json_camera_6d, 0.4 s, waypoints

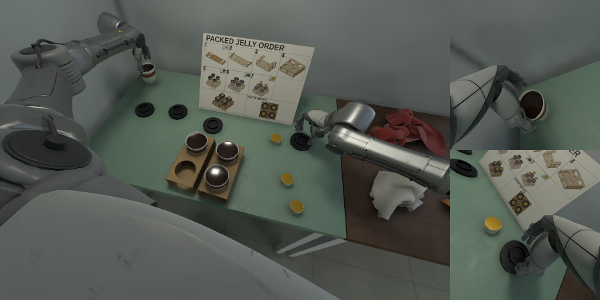R 308 -58 769, 0 54 84, -28 -81 52, 56, tips 13 15 134, 25 87 136, 7 87 135, -11 43 72. L -371 -403 915, 1 54 84, 2 84 -55, 86, tips 10 0 134, 26 -102 136, 7 -103 135, -11 -43 71. Base. Head 28 57. Camera 665, 0 -54 -84
{"right": {"position": [0.308, -0.058, 0.769], "rotation": [-0.959, 0.239, -0.154, -0.284, -0.807, 0.518], "gripper": 0.056, "thumb": [0.013, 0.015, 0.134], "index": [0.025, 0.087, 0.136], "middle": [0.007, 0.087, 0.135], "ring": [-0.011, 0.043, 0.072]}, "left": {"position": [-0.371, -0.403, 0.915], "rotation": [1.000, -0.023, 0.001, 0.020, 0.838, -0.545], "gripper": 0.086, "thumb": [0.010, 0.000, 0.134], "index": [0.026, -0.102, 0.136], "middle": [0.007, -0.103, 0.135], "ring": [-0.011, -0.043, 0.071]}, "base": [0.000, 0.000, 0.000], "head": [0.494, 0.995]}

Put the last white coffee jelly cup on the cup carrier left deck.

{"right": {"position": [0.308, -0.057, 0.768], "rotation": [-0.959, 0.239, -0.154, -0.284, -0.807, 0.518], "gripper": 0.055, "thumb": [0.013, 0.015, 0.134], "index": [0.025, 0.087, 0.136], "middle": [0.007, 0.087, 0.135], "ring": [-0.011, 0.044, 0.071]}, "left": {"position": [-0.371, -0.404, 0.918], "rotation": [1.000, -0.022, 0.012, 0.025, 0.842, -0.539], "gripper": 0.086, "thumb": [0.010, -0.001, 0.134], "index": [0.026, -0.102, 0.135], "middle": [0.007, -0.102, 0.135], "ring": [-0.011, -0.043, 0.071]}, "base": [0.000, 0.000, 0.000], "head": [0.493, 0.995]}
